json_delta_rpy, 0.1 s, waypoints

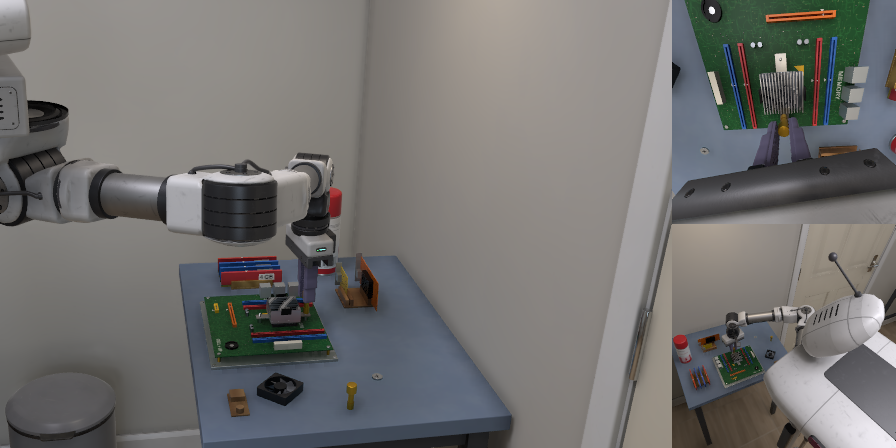R 696 -14 73, 1 0 -100, 7 100 0, 15. Base. Camera 99 -1207 725, 44 82 -36, 89 -46 6

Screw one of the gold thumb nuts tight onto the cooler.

{"arm": {"position": {"x": 0.5, "y": 0.1, "z": -2.1}, "rotation": {"roll": 0.5, "pitch": 0.2, "yaw": -29.5}, "grip": 0.11}}
